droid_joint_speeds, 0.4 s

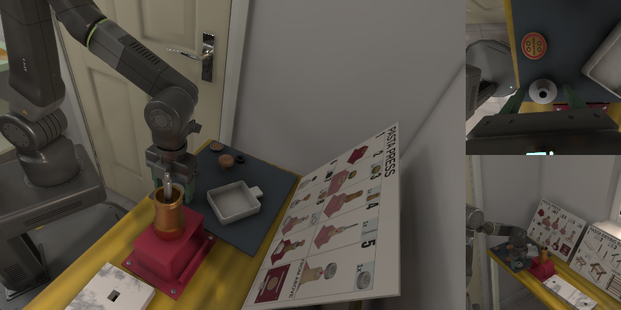R joints 52 28 92 0 61 -80, 282 -391 26, 0 0 -100, 47 -88 0, 79. Torso joints 266. Base. Camera 88 -800 515, 53 57 -63, 79 -61 11

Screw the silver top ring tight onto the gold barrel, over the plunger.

[0.00, 0.01, 0.00, 0.00, -0.01, 0.00, 0.65, 0.000, 0.000, 0.000, 0.000]
